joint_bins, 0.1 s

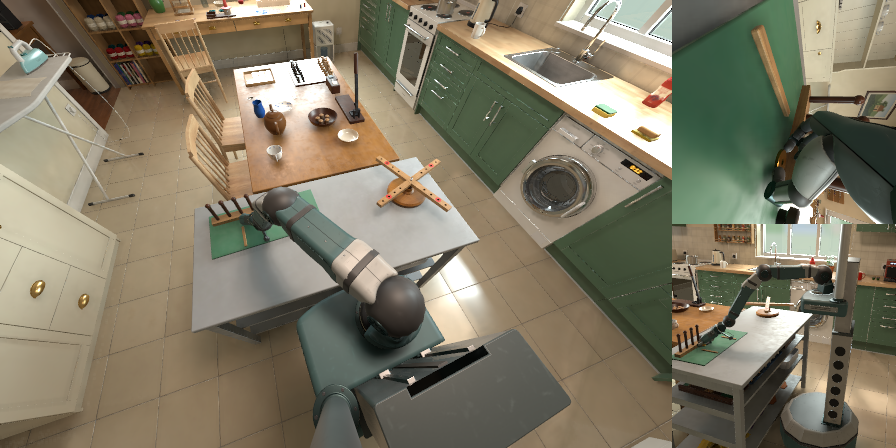R joints -24 82 67 -23 -56, 726 278 9, 61 -27 -74, 41 91 0, 16, tips 17 24 107, 17 67 108, 6 44 68. Torso joints 729. Base. Head -22 57. Camera 4 146 907, 50 -21 -84, -38 -93 0

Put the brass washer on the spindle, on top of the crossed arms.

128 125 131 128 128 4 128 128 128 128 128 128 128 128 128 128 128 128 128 128 128
